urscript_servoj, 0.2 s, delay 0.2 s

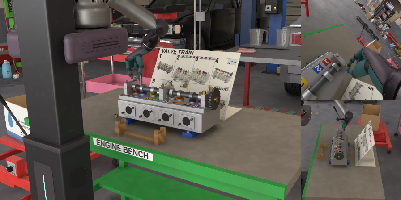R joints -45 80 -56 95 -82 -89 24, 464 147 176, -1 0 -100, -28 96 0, 3, tips 16 34 124, 16 58 125, 6 45 62, -10 42 57, -22 42 51. Torso joints 908. Base. Camera -735 -826 499, 77 57 -27, 59 -81 -3
servoj([-0.7831, 1.4012, -0.9724, 1.6559, -1.4262, -1.5504, 0.4162])
rq_move(248)
set_thumb([0.016, 0.034, 0.124])
set_index([0.016, 0.058, 0.125])
set_middle([0.006, 0.045, 0.062])
set_ring([-0.010, 0.042, 0.057])
set_little([-0.022, 0.042, 0.051])
set_torso([0.908])
set_base([0.000, 0.000, 0.0000])

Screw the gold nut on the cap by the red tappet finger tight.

servoj([-0.9123, 1.2514, -0.8343, 2.0403, -0.8309, -1.0768, 0.8952])
rq_move(254)
set_thumb([0.019, 0.048, 0.120])
set_index([0.019, 0.044, 0.120])
set_ring([-0.011, 0.042, 0.056])
set_little([-0.021, 0.042, 0.051])
